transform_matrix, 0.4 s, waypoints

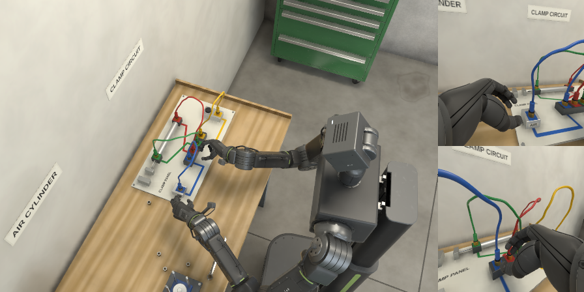R 553 -173 113, 68 20 -70, 48 -84 23, 23, tips 13 22 104, 20 57 106, 5 57 105, -8 34 55, -18 33 50. L 572 33 113, 17 -70 -69, -97 -1 -23, 22, tips 13 -22 105, 20 -56 105, 5 -57 105, -8 -34 56, -18 -33 50. Base. Camera 276 658 1600, 13 -51 -85, -97 -23 -1
right matrix: 0.547 0.485 0.683 0.553 0.500 -0.843 0.198 -0.173 0.672 0.232 -0.703 0.113; gripper: 0.023; thumb: 0.013 0.022 0.104; index: 0.020 0.057 0.106; middle: 0.005 0.057 0.105; ring: -0.008 0.034 0.055; little: -0.018 0.033 0.050
left matrix: -0.153 -0.973 0.173 0.572 -0.710 -0.013 -0.704 0.033 0.687 -0.231 -0.689 0.113; gripper: 0.022; thumb: 0.013 -0.022 0.105; index: 0.020 -0.056 0.105; middle: 0.005 -0.057 0.105; ring: -0.008 -0.034 0.056; little: -0.018 -0.033 0.050
base: 0.000 0.000 0.000

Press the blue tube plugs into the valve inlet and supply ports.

right matrix: 0.511 0.682 0.523 0.520 0.509 -0.731 0.454 -0.157 0.692 0.034 -0.721 0.110; thumb: 0.013 0.021 0.105; index: 0.020 0.058 0.105; little: -0.017 0.033 0.050
left matrix: 0.097 -0.988 0.123 0.517 -0.721 -0.154 -0.676 0.097 0.686 -0.023 -0.727 0.110; gripper: 0.023; thumb: 0.013 -0.020 0.105; index: 0.020 -0.056 0.106; little: -0.018 -0.033 0.049
